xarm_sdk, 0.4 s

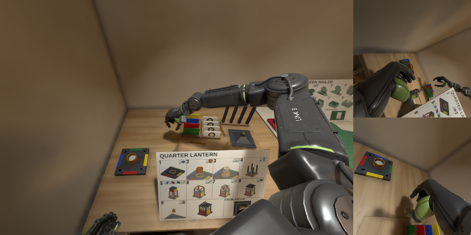R 554 -249 161, 3 1 -100, 78 62 3, 17, tips 15 24 124, 15 67 125, 6 44 73, -10 40 65, -21 40 59. L 272 99 151, 42 -90 8, -88 -39 26, 26, tips 15 -27 124, 21 -67 125, 4 -67 126, -12 -68 122, -27 -70 109. Base. Camera 95 -39 679, 67 -34 -66, -45 -89 0
right.set_servo_cartesian([554.0, -248.7, 161.1, 178.4, 0.9, 128.3])
right.set_gripper_position(148)
right.move_thumb(15.2, 23.8, 124.0)
right.move_index(15.4, 67.5, 124.7)
right.move_middle(6.4, 43.6, 73.4)
right.move_ring(-9.8, 40.2, 65.3)
right.move_little(-21.3, 39.6, 59.3)
left.set_servo_cartesian([272.0, 98.8, 151.5, 72.4, -74.2, 41.9])
left.set_gripper_position(227)
left.move_thumb(15.0, -26.6, 124.4)
left.move_index(20.9, -67.3, 125.0)
left.move_middle(4.1, -67.1, 125.7)
left.move_ring(-12.4, -68.1, 121.7)
left.move_little(-27.4, -69.8, 109.0)
base.move(0.0, 0.0, 0.0)

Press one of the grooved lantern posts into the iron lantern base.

right.set_servo_cartesian([555.5, -342.1, 179.4, 178.8, 0.6, 111.9])
right.set_gripper_position(150)
right.move_thumb(15.2, 23.4, 123.8)
right.move_index(15.4, 69.5, 125.7)
right.move_middle(6.4, 43.5, 74.1)
right.move_ring(-9.8, 40.2, 66.2)
right.move_little(-21.0, 39.7, 59.4)
left.set_servo_cartesian([272.2, 98.7, 151.4, 72.2, -74.2, 42.1])
left.set_gripper_position(226)
left.move_thumb(15.2, -26.5, 124.4)
left.move_index(20.9, -67.2, 125.5)
left.move_middle(4.1, -67.0, 125.7)
left.move_ring(-12.5, -67.4, 121.7)
left.move_little(-27.4, -69.7, 108.9)
base.move(-0.1, 0.0, 0.0)
